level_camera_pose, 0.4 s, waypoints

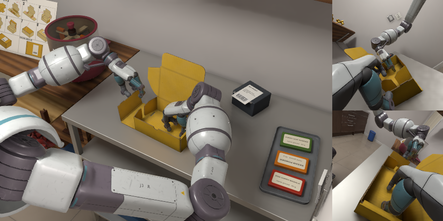R 16 1061 1076, -1 100 1, -81 -1 59, 23, tips 21 28 153, 22 88 154, 9 55 93. L -148 998 1220, 33 91 -23, -74 40 53, 33, tips 21 -21 138, 24 -95 140, 8 -54 93. Base. Camera 1085, -1 66 75, 100 2 0
R504765519499600501419499559023t500500500i500500500m500500500 L463750555533591477426540553033t500500500i500500500m500500500 B500500500

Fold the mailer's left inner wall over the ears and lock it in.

R504771519497600502420496559020t499502501i500498500 L460749558529594481418535545033t501500501
